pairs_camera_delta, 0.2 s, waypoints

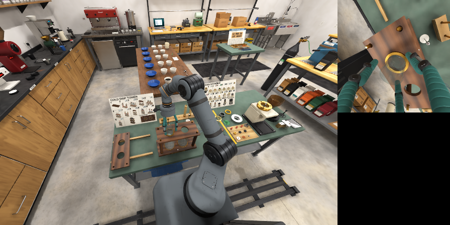R 5 124 827, 7 86 51, -47 -42 78, 84. Base. Camera 952, 0 -68 -73

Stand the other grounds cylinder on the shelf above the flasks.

position x=-1 y=-9 z=-5
